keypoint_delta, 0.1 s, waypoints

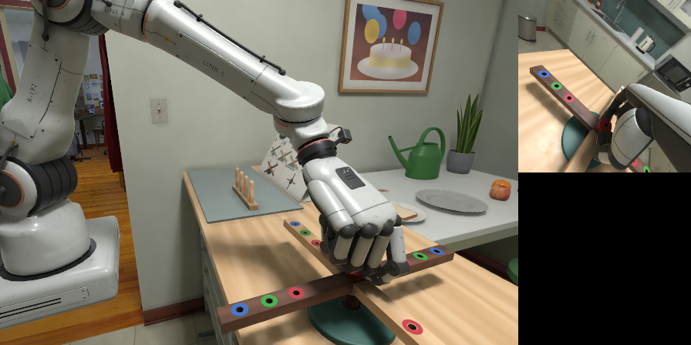R 159 282 378, 0 100 1, 55 1 -84, 14, tips 25 41 154, 25 89 157, 9 64 89, -14 61 79, -31 59 72. Base. Camera 367, 0 28 96, 100 -1 0

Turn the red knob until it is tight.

R501499503512500487481500506t501505498i501494498m500499501r500500500l501499501
